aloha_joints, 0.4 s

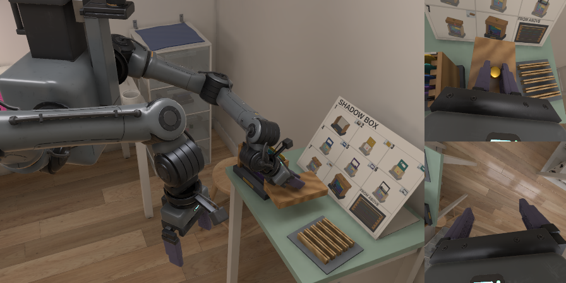R joints -11 130 21 124 -66 33 -13, 393 -356 345, 7 3 -100, -39 -92 -5, 94. L joints 66 16 -76 78 -80 -74 -14, 643 120 123, 69 33 -64, 44 -90 1, 23. Torso joints 498. Base. Camera 516 -902 999, -12 80 -59, 99 15 1
[1.151, 0.271, -1.325, 1.357, -1.399, -1.283, -0.237, 0.24, -0.193, 2.267, 0.368, 2.165, -1.152, 0.572, -0.221, 1.00, 0.498, 0.000, 0.000, 0.000]

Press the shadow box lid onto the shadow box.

[0.899, 0.194, -0.814, 1.413, -1.466, -1.620, -0.573, 0.00, -0.194, 2.268, 0.368, 2.163, -1.152, 0.572, -0.221, 1.00, 0.498, 0.000, 0.000, 0.000]
